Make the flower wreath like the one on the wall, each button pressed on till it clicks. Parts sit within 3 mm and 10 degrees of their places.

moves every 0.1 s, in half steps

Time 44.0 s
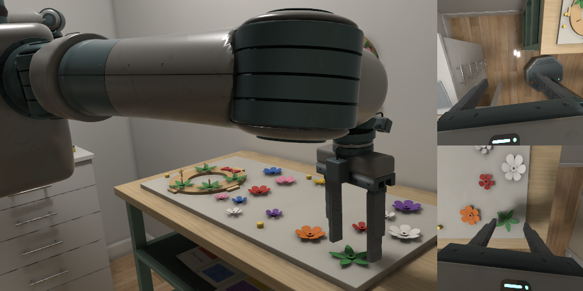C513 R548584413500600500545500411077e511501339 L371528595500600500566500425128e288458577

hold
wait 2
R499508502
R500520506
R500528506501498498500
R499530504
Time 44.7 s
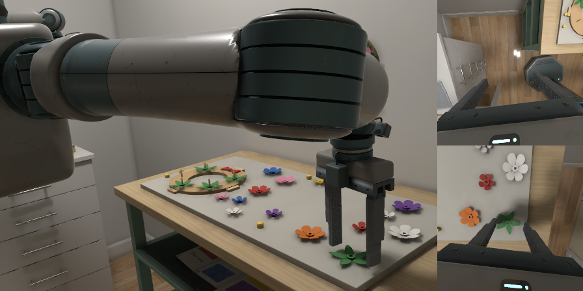C513 R548587414500600500545500411077e512501340 L371528595500600500566500425128e288458577

R499522502
R498512499500500500500
hold
hold
hold
R498498499500500500487
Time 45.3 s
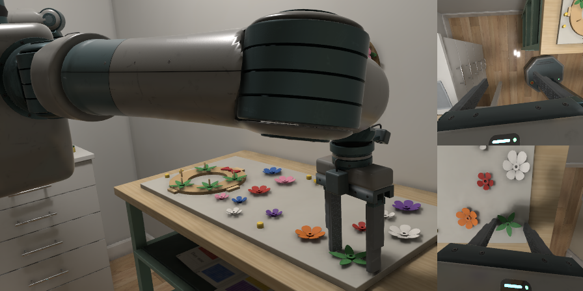C513 R548589415500600500545500411077e513502340 L371528595500600500566500425128e288458577

hold
hold
hold
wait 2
R498482499
R498462501
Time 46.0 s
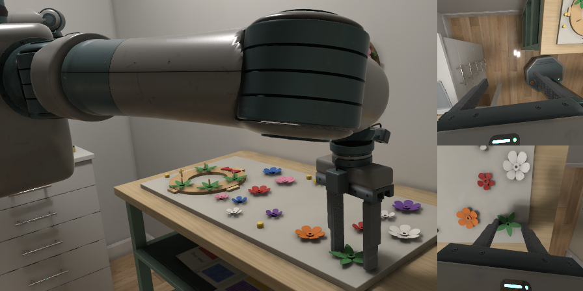C513 R548588415500600500545500411065e513502340 L371528595500600500566500425128e288458577

R489434515
R477416535
R459426567
R442448595e550480555 Le500500500
R429474616
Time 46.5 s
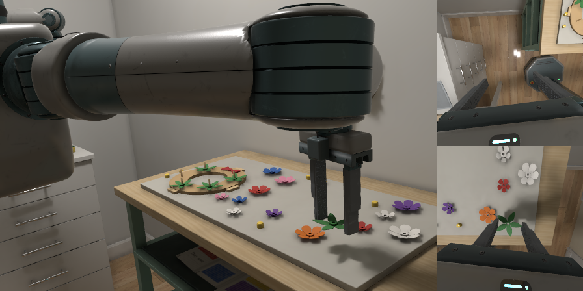C513 R542576425500600500545500411065e515500343 L371528595500600500566500425128e288458577

R422488625
R419494628
R417498627
R417498629e573480631
R419498630e568478640
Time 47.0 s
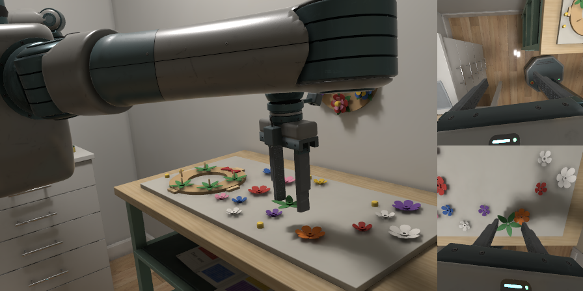C513 R527575450500600499545499411065e530496364 L371528595500600500566500425128e288458577

R419498630e562478653
R419500628e553482654
R419498628e545486662
R419498628e535488665
R419498628e525490671
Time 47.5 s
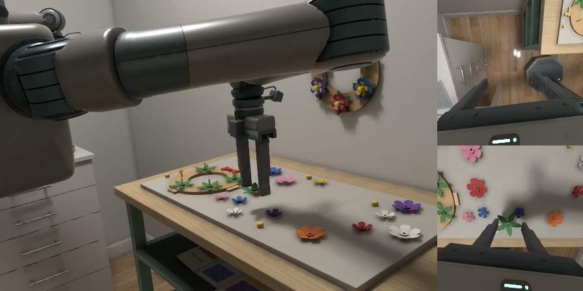C513 R511575476500600499545499411065e540492395 L371528595500600500566500425128e288458576

R419500628e515494670
R419500628e502494672
R419500628
R417498627
R419496628
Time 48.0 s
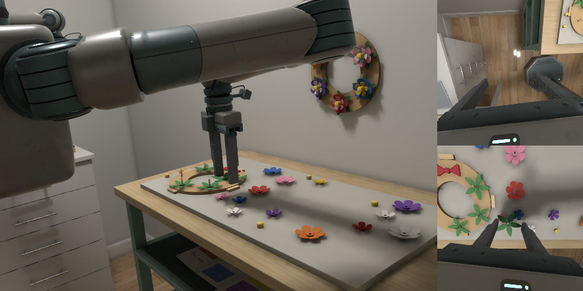C513 R495575501500600499545499411065e541490429 L371528595500600500566500425128e288459576

R419498628
R420498626
R420498626e449504646
R420498626e440502643
R419498628e433504638
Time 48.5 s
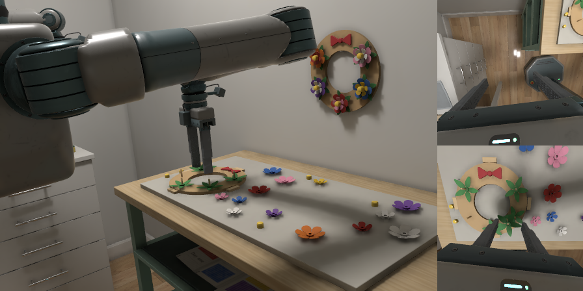C513 R480575527500600499545499411065e532491459 L371528595500600500566500425128e288458576

R422500627e426510632
R423502623e423510623
R430506613
R444514588
R463522560
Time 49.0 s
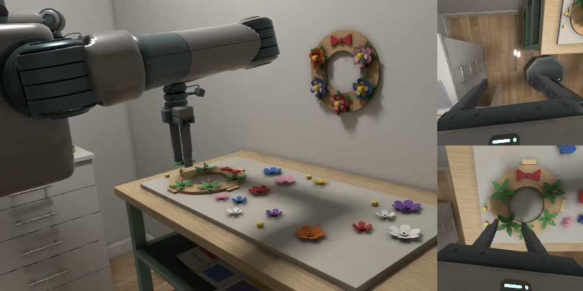C513 R466577549500600499545499411065e518493482 L371528596500600500566500425128e288458576

R480520532
hold
hold
hold
hold
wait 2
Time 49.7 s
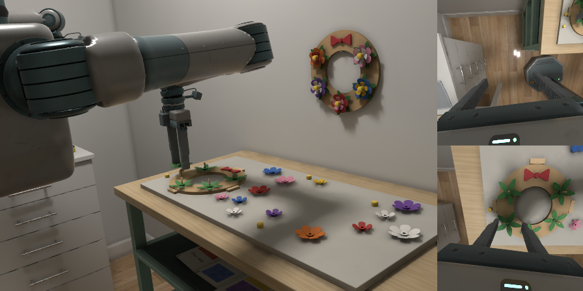C513 R464579552500600500545500411065e515495486 L371528595500600500566500425128e288458576

R501498496
R500498494
hold
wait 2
R501500496
R501504496
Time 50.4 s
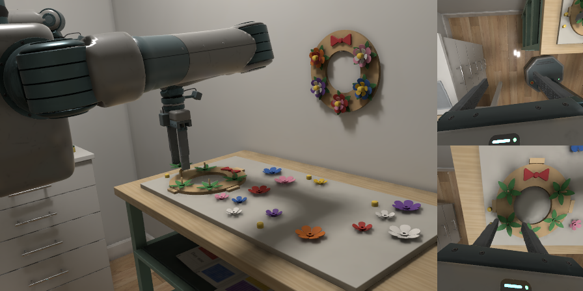C513 R464579552500600500545500411065e515495486 L371528595500600500566500425128e288458576

R501508496
R499514498
R499520498
R499526498
R501532498
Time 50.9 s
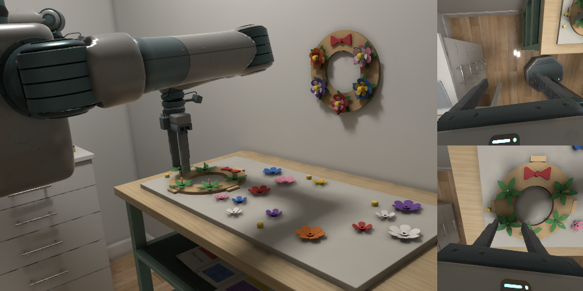C513 R464582552500600500545500411065e515497486 L371528595500600500566500425128e288458576

R501532498
R499524498
hold
hold
hold
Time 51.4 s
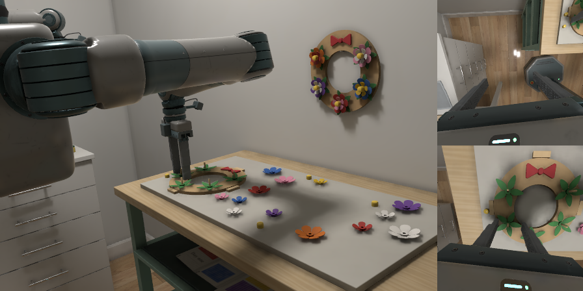C513 R464587552500600500545500411065e515500486 L371528595500600500566500425128e288458576

hold
R501500496500500500512
hold
hold
R501498498
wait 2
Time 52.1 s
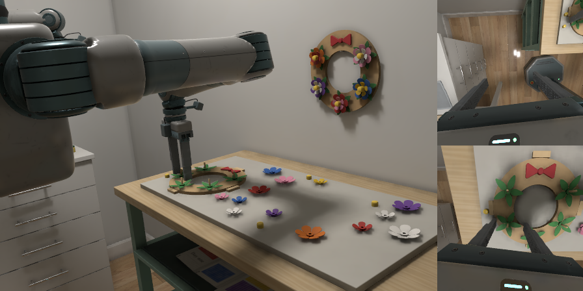C513 R464587552500600500545500411077e515500486 L371528595500600500566500425128e288458576

R501480498
R506462495
R529440486500498500500
R558432474500496500500
R593446461500492500500
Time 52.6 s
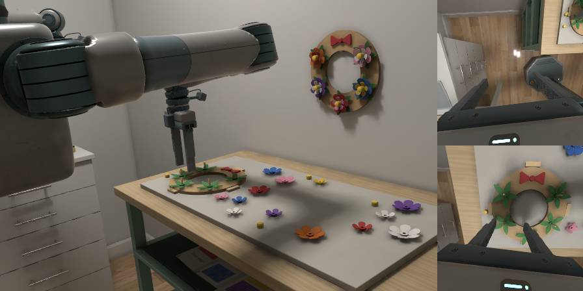C513 R469579550500600500546500411077e517496483 L371528595500600500566500425128e288458576

R620466451500490500486
R636486445500490500500
R641494443500490500500
R643498441500490500500
R643498441500488500500e548498406
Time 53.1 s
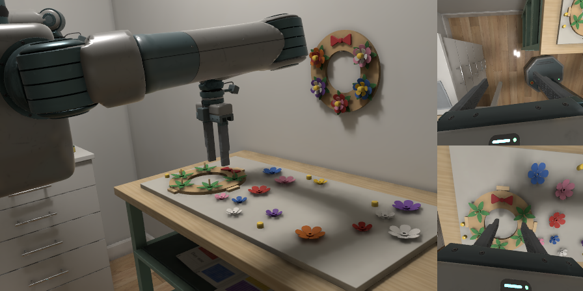C513 R496576540500600500553500415063e530494465 L371528595500600500566500425128e288458576

R643498441501488498500
R645498442501488498500
R643498441501488498500
R643500441500490500500
R634512445500490500500
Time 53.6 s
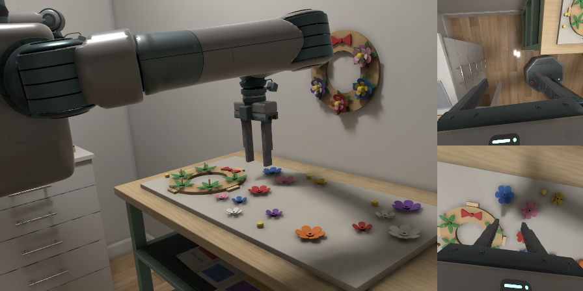C513 R524576529500600500559501419063e537494447 L371528595500600500566500425128e288458577

R618528450500490500500
R584542463
R551546478
R524534489
hold
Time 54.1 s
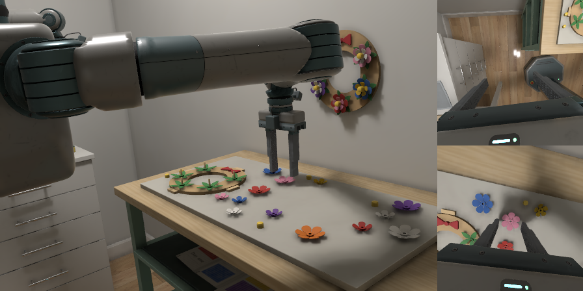C513 R538584524499600500562501422063e539499440 L371528595500600500566500425128e288458576

R503506497501500498500
hold
hold
hold
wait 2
R501506498
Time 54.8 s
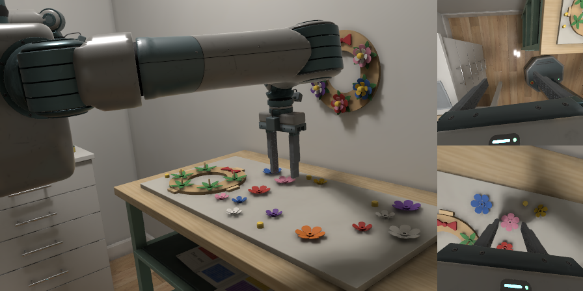C513 R538584524500600500562500422063e539500440 L371528595500600500566500425128e288458577

R501516498500500500497
R501526498
R499528498500500500497
R499520498
R499510498500500500497
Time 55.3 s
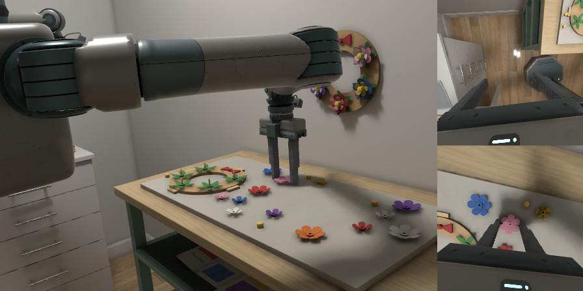C513 R538589524500600500562500422055e539502440 L371528595500600500566500425128e288458577

hold
R499502498500500500497
hold
hold
hold
R499486498500500500497e501486504
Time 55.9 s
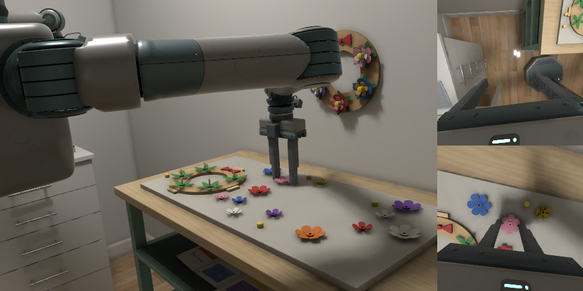C513 R538589524500600500562500422052e539502441 L371528595500600500566500425128e288458577

R498468499500500500496
R487438502
R471418506
R439422515
R409442525500500500497
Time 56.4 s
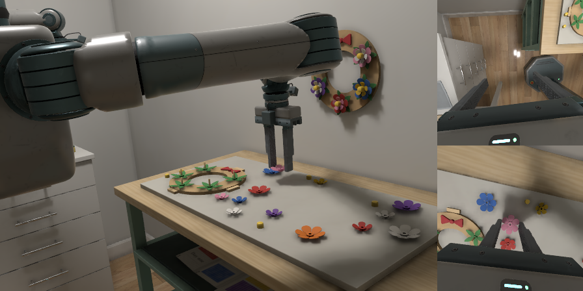C513 R534578525500600500562500422048e539495441 L371528595500600500566500425128e288459576

R383468533500500500496
R373484539
R374496537
R383506533
R409516525499500502497
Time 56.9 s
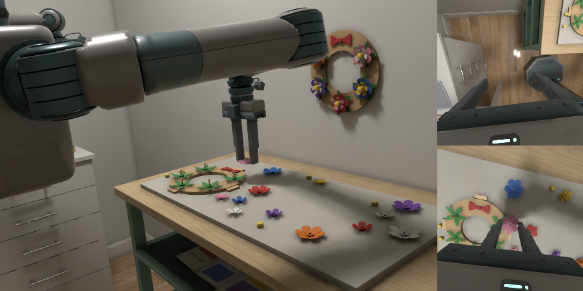C513 R511575532501600500562499422045e536493452 L371528596500600500566500425128e288459576

R438522517499500502496
R467520507502500501509
R485512502502500501497
hold
hold
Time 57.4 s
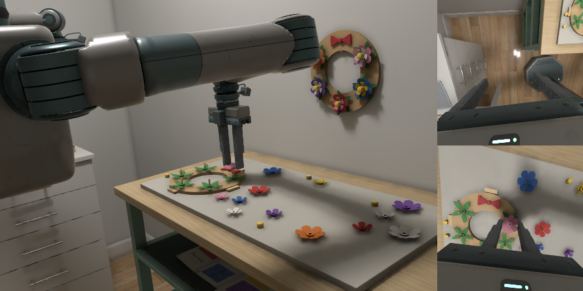C513 R503578535500600500562500422043e534495456 L371528595500600500566500425128e288459576

R499498498500500500496
R499498498500500500509
R501498498500500500497
hold
hold
